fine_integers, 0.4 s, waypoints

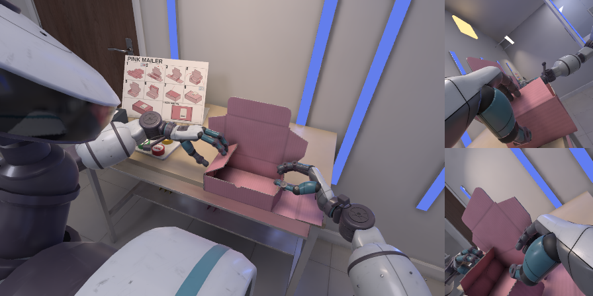R 711 -198 885, -3 98 -21, 98 7 19, 37, tips 24 33 152, 30 90 154, 7 91 154. L 709 46 890, 11 -72 -69, -8 68 -73, 76, tips 21 -10 154, 30 -106 154, 6 -106 155. Base. Camera 43 -249 1445, 76 30 -58, 39 -92 4
71110,-19776,88517,-12219,-15364,-12154,3671,2386,3334,15205,2957,8974,15398,689,9114,15421,70896,4600,89050,-1834,28200,-12166,7578,2130,-995,15350,3006,-10580,15412,567,-10647,15461,0,0,0

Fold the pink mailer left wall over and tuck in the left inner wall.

71159,-19799,88481,-12224,-15359,-12137,5097,1973,1884,15327,2953,9140,15415,501,9038,15490,70959,4531,88956,-1846,28228,-12118,7651,2144,-978,15350,2909,-10589,15508,563,-10652,15478,30,35,0
